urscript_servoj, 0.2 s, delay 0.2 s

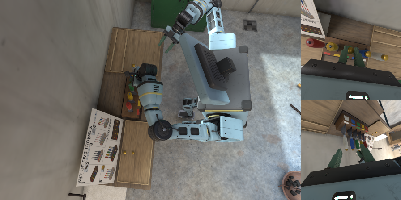R joints 98 88 -47 140 104 -57 7, 393 -242 308, 51 57 -65, -75 66 0, 56. L joints 132 14 -90 92 -103 88 79, 566 6 279, 50 0 -87, 0 -100 0, 19. Torso joints 422. Base. Camera 425 428 1282, 1 -31 -95, -99 -11 2
servoj([1.7139, 1.5345, -0.8285, 2.4497, 1.8156, -0.9970, 0.1266]) # right
rq_move(124) # right
servoj([2.3038, 0.2359, -1.5684, 1.6037, -1.7929, 1.5288, 1.3763]) # left
rq_move(212) # left
set_torso([0.422])
set_base([0.000, 0.000, 0.0000])

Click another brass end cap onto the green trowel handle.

servoj([2.2920, 0.2376, -1.5762, 1.6131, -1.8050, 1.5210, 1.3863]) # left
rq_move(255) # left
set_base([0.000, 0.000, -0.0002])
